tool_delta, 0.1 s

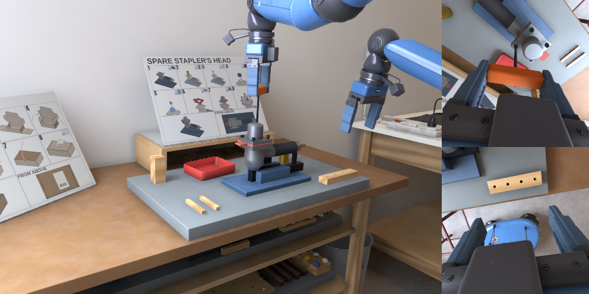R 383 216 1036, -11 98 17, 83 0 55, 94. L 105 126 1047, 0 100 0, -44 0 -90, 75. Base. Camera 419, 1 27 96, 100 -2 0

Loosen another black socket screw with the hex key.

L501500504500500504490 B500500500
